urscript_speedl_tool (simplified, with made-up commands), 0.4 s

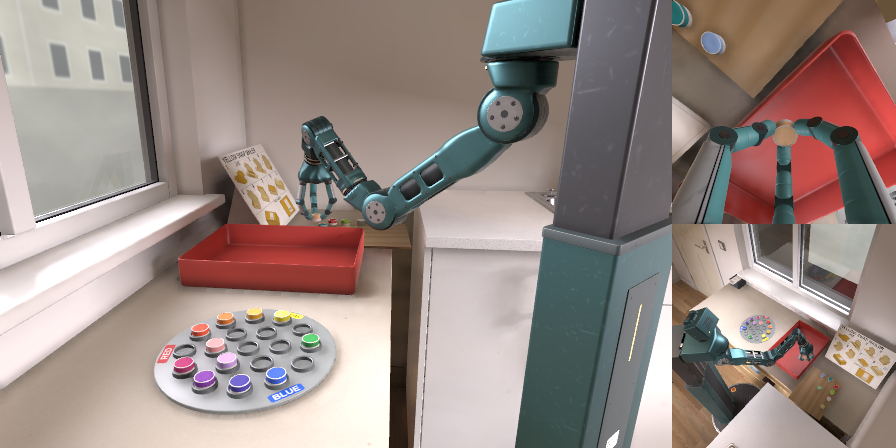R -59 301 1160, 0 100 0, 16 0 -99, 24, tips 0 -20 152, 19 11 152, -17 10 152. Base. Camera 1239, 0 27 96, 100 1 0

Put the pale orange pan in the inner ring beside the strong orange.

speedl(in_tool([-0.105, 0.203, 0.001, 0.00, 0.00, -0.49]), a=5)
rq_move(239)
set_thumb([0.000, 0.000, 0.000])
set_index([0.000, 0.000, 0.000])
set_middle([0.000, 0.000, 0.000])
set_base([0.000, 0.000, 0.000])
